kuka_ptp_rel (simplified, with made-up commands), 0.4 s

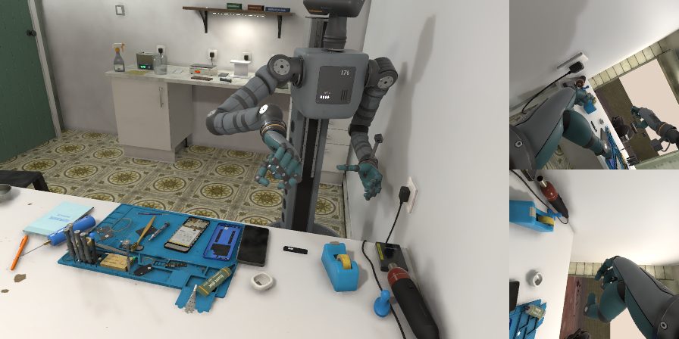R joints 30 51 -23 111 17 -56 -12, 568 -308 199, 60 -54 -59, 77 61 22, 16, tips 17 25 106, 17 68 107, 6 44 74, -10 40 66, -21 39 60. L joints -28 4 -15 115 113 -17 -18, 366 -7 115, 38 -91 16, -93 -37 7, 96, tips 15 12 123, 21 -106 124, 4 -106 125, -13 -107 122, -28 -104 102. Torso joints 564. Camera 1206 -467 558, -88 17 -43, 16 99 5

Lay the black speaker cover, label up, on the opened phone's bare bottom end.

R: PTP_REL {A1 3.14, A2 -9.86, A3 -1.24, A4 -6.72, A5 -0.93, A6 -14.38, A7 22.98}
R: GRIP(15.8)
L: PTP_REL {A1 0.01, A2 0.19, A3 -0.18, A4 0.23, A5 -0.14, A6 0.29, A7 0.23}
SET_torso({t1 -0.9})
